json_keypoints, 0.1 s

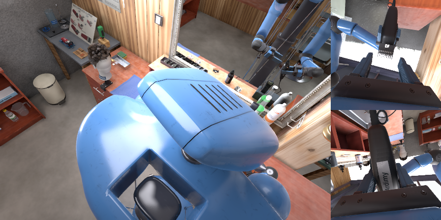R 450 -124 1110, 20 92 -33, -98 21 0, 52. L 466 -43 1190, -21 -95 -24, 98 -21 -1, 66. Base. Camera -176 -40 2095, 46 33 -83, 66 -75 7
{"right": {"points": [425.9, -234.5, 1148.7, 484.6, -131.1, 1109.4, 414.6, -116.0, 1109.8]}, "left": {"points": [491.2, 70.7, 1219.0, 508.5, -52.1, 1189.4, 424.4, -33.9, 1190.0]}, "base": [0.0, 0.0, 0.000]}

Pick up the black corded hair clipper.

{"right": {"points": [423.0, -231.6, 1151.0, 477.1, -127.2, 1111.9, 416.7, -114.2, 1111.9]}, "left": {"points": [488.3, 74.0, 1220.1, 505.7, -48.9, 1190.9, 421.6, -30.7, 1191.2]}, "base": [-10.0, 25.3, -0.081]}
